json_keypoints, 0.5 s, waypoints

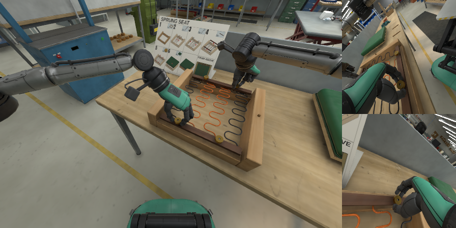R 643 -319 82, 2 -3 -100, 57 -82 3, 24, tips 13 26 125, 24 66 125, 6 65 125, -10 43 56, -22 41 51. L 428 -23 81, -2 -3 -100, 30 95 -3, 24, tips 17 -28 124, 24 -66 126, 6 -67 125, -10 -43 56, -22 -42 51. Base. Head 0 38. Camera 177 0 416, 64 0 -77, 0 -100 0
{"right": {"points": [640.9, -315.3, 202.3, 630.2, -300.9, 81.6, 655.2, -337.3, 83.2], "thumb": [12.8, 26.4, 124.6], "index": [23.5, 66.5, 125.2], "middle": [5.6, 64.8, 125.5], "ring": [-9.8, 42.6, 56.1], "little": [-21.8, 41.3, 51.1]}, "left": {"points": [430.3, -20.4, 201.4, 434.8, -2.6, 80.8, 421.7, -44.2, 82.1], "thumb": [16.6, -28.1, 124.1], "index": [24.1, -65.9, 125.5], "middle": [6.1, -67.4, 125.4], "ring": [-10.4, -43.3, 55.6], "little": [-21.7, -41.6, 51.2]}, "base": [0.0, 0.0, 0.000], "head": [0.000, 0.662]}

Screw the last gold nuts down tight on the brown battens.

{"right": {"points": [636.0, -319.0, 201.3, 616.5, -317.0, 80.6, 663.7, -323.4, 82.2], "thumb": [12.9, 25.5, 124.5], "index": [23.5, 68.1, 125.2], "middle": [5.6, 67.0, 125.5], "ring": [-9.8, 40.6, 62.1], "little": [-20.8, 39.3, 56.1]}, "left": {"points": [424.9, -21.4, 201.7, 414.0, -4.5, 81.1, 437.5, -44.8, 82.3], "thumb": [15.5, -26.0, 124.1], "index": [23.9, -68.2, 125.4], "middle": [6.1, -67.8, 125.7], "ring": [-10.4, -41.0, 60.1], "little": [-20.8, -39.4, 57.7]}, "base": [-0.2, 0.0, 0.001], "head": [-0.015, 0.662]}
